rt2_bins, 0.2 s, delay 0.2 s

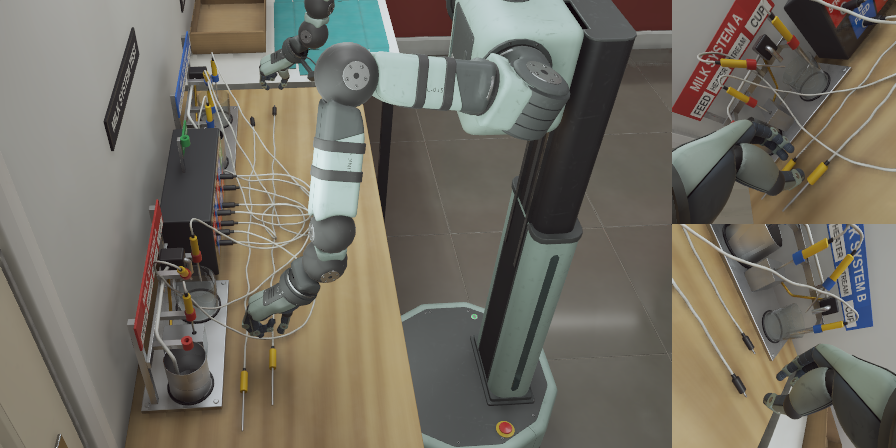R 481 -431 84, 2 -34 -94, 100 2 2, 11, tips 12 22 105, 13 56 106, 5 36 63, -8 34 56. L 490 346 83, -1 1 -100, -100 3 1, 22, tips 13 -22 104, 20 -56 105, 5 -56 105, -9 -34 56. Base. Camera 437 1113 1039, -6 -73 -68, -100 7 1

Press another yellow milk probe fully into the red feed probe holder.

0 129 128 105 128 128 127 218 128 128 128 128 128 128 128 128 128 128 128 128 129 130 105 128 128 130 187 128 128 128 128 128 128 128 128 128 128 128 128 128 128 128
